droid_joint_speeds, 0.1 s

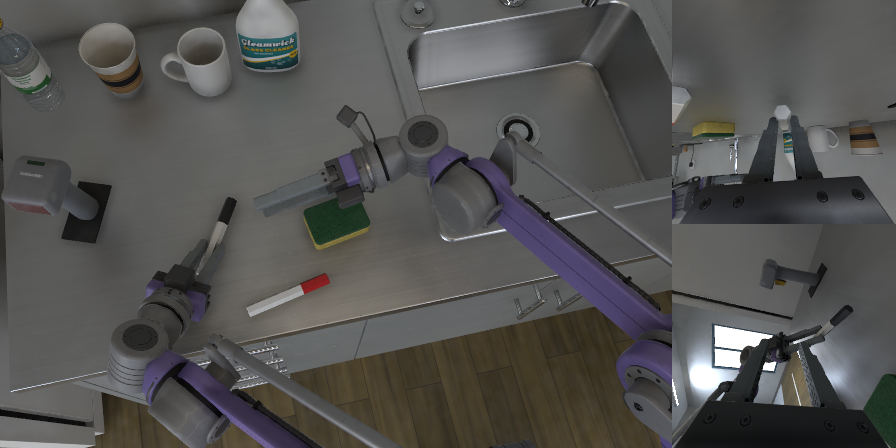R joints -24 44 98 78 71 166, 536 324 136, -11 98 -18, 18 -16 -97, 45. L joints 41 25 118 60 69 -83, 526 426 30, 72 -38 -58, 47 88 0, 17. Torso joints 268. Camera 191 316 945, 34 -9 -93, -21 -98 2

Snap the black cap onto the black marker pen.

[0.04, -0.13, 0.04, 0.05, -0.06, 0.04, 0.44, -0.01, 0.10, 0.13, 0.00, -0.01, 0.00, 1.00, 0.000]
